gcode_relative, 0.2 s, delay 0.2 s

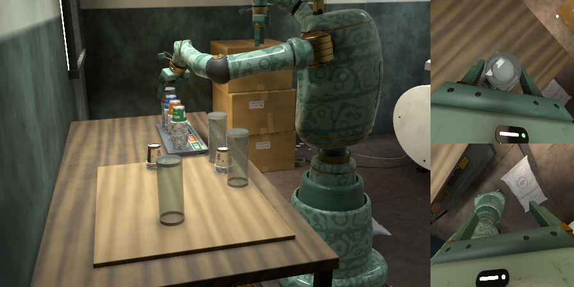R 350 -264 327, 0 0 -100, 0 -100 0, 110. L 663 80 151, 44 -24 -87, -49 -87 -1, 74. Base. Camera 22 1720 519, 25 -92 -31, -97 -26 -2

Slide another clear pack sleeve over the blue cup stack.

T2 G91 G1 X-1.5 Y2.5 Z24.8 A0.0 B0.0 C0.5 S73.6
